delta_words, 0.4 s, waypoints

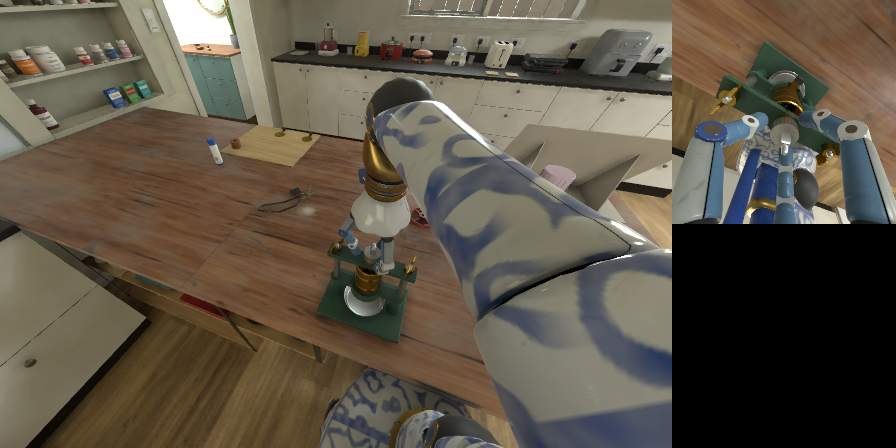R 69 351 264, -1 100 0, 95 1 -31, 42, tips 0 -29 146, 26 13 146, -24 17 146. Base. Head 20 46. Camera 557, 0 72 70, 100 0 0

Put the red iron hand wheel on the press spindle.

R up 57 tipaway 0 open 1t500500500i500502500m499499500 B500500500
